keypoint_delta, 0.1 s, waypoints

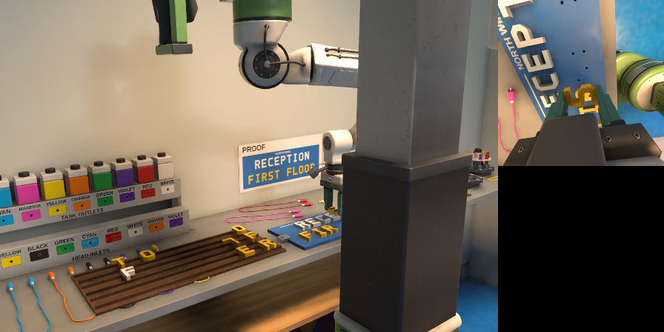R 275 474 1374, 0 100 0, 56 0 -83, 49. Base. Camera 1406, -1 23 97, 100 2 0

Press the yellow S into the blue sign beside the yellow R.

R515529502506500493497500511 B500501500
